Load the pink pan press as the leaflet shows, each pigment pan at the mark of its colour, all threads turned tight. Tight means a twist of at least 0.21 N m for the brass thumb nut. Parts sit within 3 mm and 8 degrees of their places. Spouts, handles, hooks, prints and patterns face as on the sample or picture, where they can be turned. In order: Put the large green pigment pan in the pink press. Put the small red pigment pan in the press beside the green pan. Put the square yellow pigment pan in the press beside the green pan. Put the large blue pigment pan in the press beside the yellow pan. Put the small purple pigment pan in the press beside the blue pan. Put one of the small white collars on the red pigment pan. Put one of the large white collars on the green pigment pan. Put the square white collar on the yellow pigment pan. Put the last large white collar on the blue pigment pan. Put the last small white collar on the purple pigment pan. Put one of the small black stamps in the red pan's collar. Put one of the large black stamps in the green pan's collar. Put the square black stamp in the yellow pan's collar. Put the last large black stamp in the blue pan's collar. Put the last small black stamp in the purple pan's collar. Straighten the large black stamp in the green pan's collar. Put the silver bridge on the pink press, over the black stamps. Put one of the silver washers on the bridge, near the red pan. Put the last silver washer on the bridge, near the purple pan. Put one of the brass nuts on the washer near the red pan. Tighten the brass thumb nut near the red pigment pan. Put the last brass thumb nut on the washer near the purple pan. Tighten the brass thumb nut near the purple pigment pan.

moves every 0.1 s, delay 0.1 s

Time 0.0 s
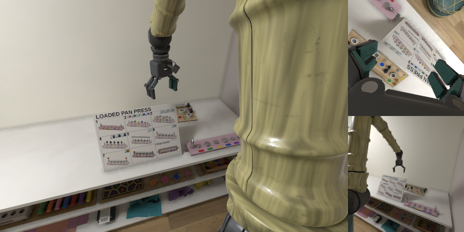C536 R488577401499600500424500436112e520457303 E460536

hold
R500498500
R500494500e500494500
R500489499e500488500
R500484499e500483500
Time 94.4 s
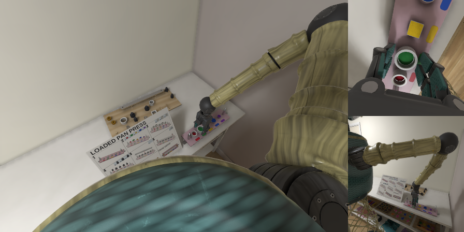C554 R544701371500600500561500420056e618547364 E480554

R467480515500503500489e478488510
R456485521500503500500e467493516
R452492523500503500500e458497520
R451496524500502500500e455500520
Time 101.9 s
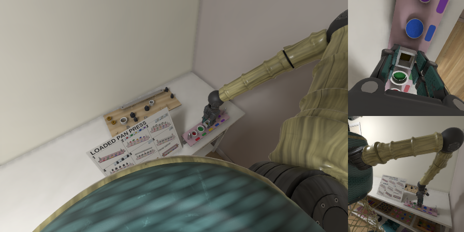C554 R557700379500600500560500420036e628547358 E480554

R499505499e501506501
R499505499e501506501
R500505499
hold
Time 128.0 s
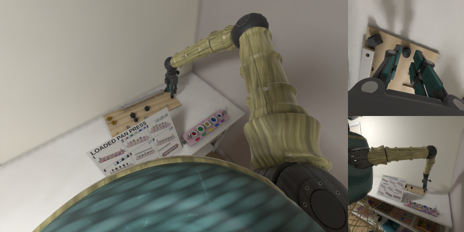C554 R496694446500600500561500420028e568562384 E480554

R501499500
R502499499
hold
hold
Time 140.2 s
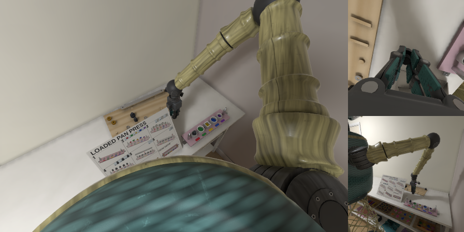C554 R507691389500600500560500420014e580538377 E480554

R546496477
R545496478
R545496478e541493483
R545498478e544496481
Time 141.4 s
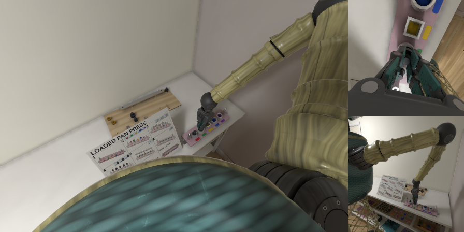C554 R545694370500600500560500420014e613537364 E480554

hold
hold
hold
R499499500500500500490
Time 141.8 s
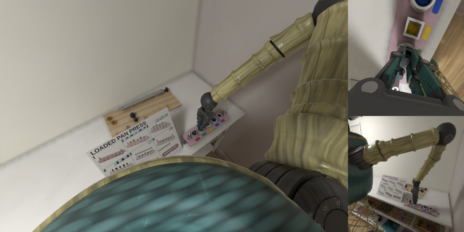C554 R545694370500600500560500420014e613536364 E480554

hold
hold
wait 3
R499501499
R499502499
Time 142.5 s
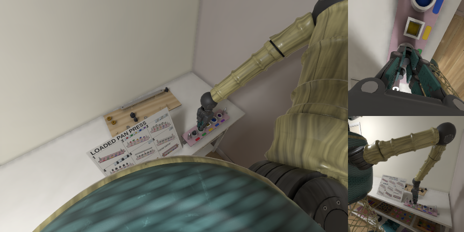C554 R545694370500600500560500420013e612537364 E480554

R500503500
R500504500
R500505499e503507501
R499505499
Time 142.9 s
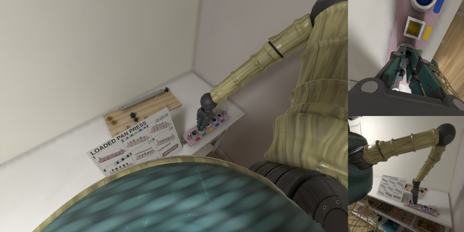C554 R545696370500600500560500420013e612539365 E480554

R499505500
R499505500
R500504499
hold
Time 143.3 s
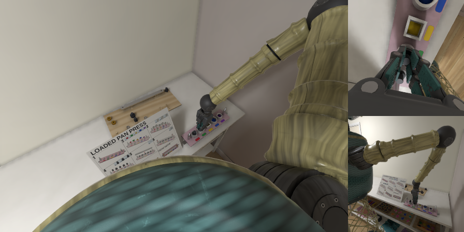C554 R545698370500600500560500420013e612541366 E480554

hold
R500500500
hold
hold
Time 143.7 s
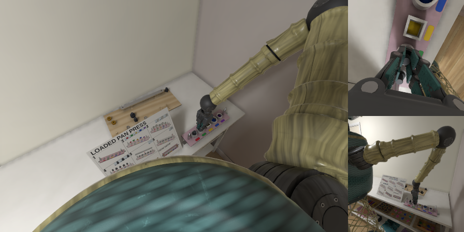C554 R545698370500600500560500420013e612541366 E480554

hold
hold
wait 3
R500500500500500500510
hold
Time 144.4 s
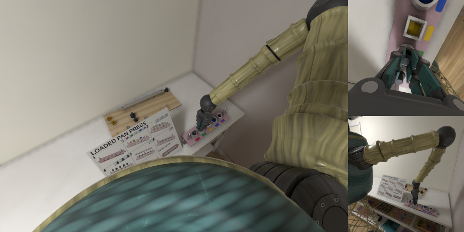C554 R545698370500600500560500420018e612541366 E480554

R499501499
hold
R499498501
R496491505500499500500
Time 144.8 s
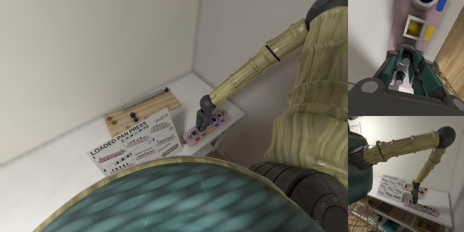C554 R545698370500600500560500420024e612541366 E480554

R491486513500498500500
R483485526500496500500e482486505
R475488538500495500500e476490509
R471492544500494500500e472497512
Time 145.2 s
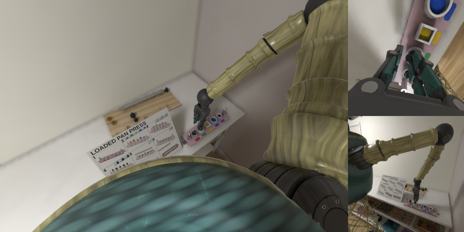C554 R538693381500600500564500424024e605535368 E480554

R471495545500494500504e473502512
R471497545501494500500e476507512
R472497544501494500500e480511511
R471497545500493500500e480512511
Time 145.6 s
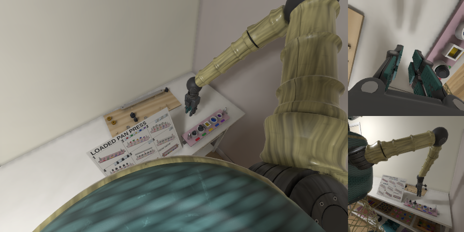C554 R525691401500600500571500430024e594538373 E480554

R471498545500493500500e479514511
R471498546501494500500e478516511
R471497546501494500500e477518511
R471497545501494500500e477518510
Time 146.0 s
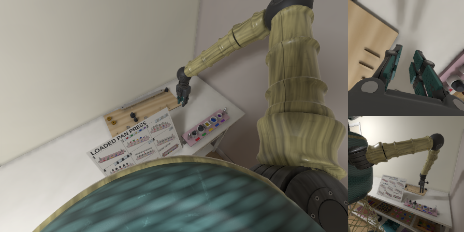C554 R512690421500600499578499438028e584545378 E480554

R472498545501494500500
R472498545501494500500
R471498545501494500500
R471498545501494500500e471525508
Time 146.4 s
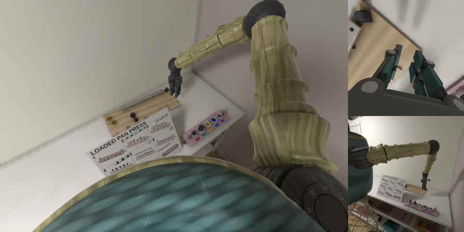C554 R499689441500600499584499445028e571554382 E480554

R472499545501493500500
R473503544501494500500
R475508540501495500500
R483512527501496500500
